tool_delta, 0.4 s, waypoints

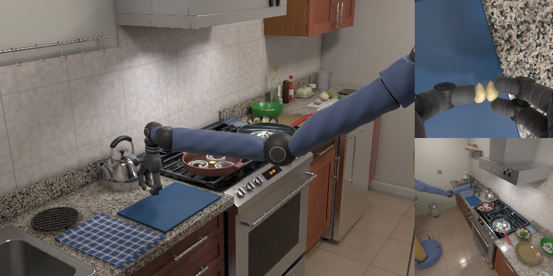R -258 813 1717, -13 99 4, -53 -10 84, 20, tips 0 -22 158, 15 21 160, -15 20 160. Base. Camera 1780, -1 32 95, 100 3 0

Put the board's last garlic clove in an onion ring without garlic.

R354558441486506492485t500502500i500499500m500497499 B500500501
